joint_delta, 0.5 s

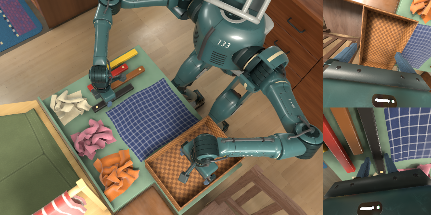R joints 95 28 -104 81 -84 79 -127, 529 -136 21, 0 0 -100, 1 100 0, 40. L joints 128 56 -114 93 111 -97 34, 460 328 205, 0 0 -100, 0 -100 0, 110. Torso joints 246. Base. Camera 734 437 1212, -28 -31 -91, -79 61 4

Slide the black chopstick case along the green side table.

R490497497498493491502500
